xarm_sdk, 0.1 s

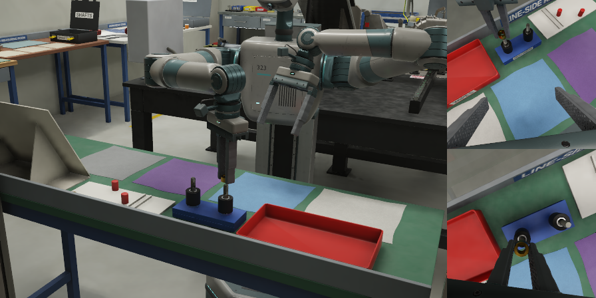R 698 1 137, 0 0 -100, -65 -76 0, 27. L 483 87 226, 38 -24 -89, -53 -85 0, 128. Base. Camera 1837 370 645, -89 -30 -34, -32 95 1
right.set_servo_cartesian([697.6, 0.8, 136.5, -179.9, -0.1, -40.3])
right.set_gripper_position(178)
left.set_servo_cartesian([482.5, 87.1, 225.7, 179.8, -27.0, -31.8])
left.set_gripper_position(850)
base.move(0.0, 0.0, 0.0)

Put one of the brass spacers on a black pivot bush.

right.set_servo_cartesian([697.3, 1.2, 134.4, -179.9, 0.0, -40.3])
right.set_gripper_position(0)
left.set_servo_cartesian([482.5, 87.3, 225.7, 179.9, -27.0, -31.8])
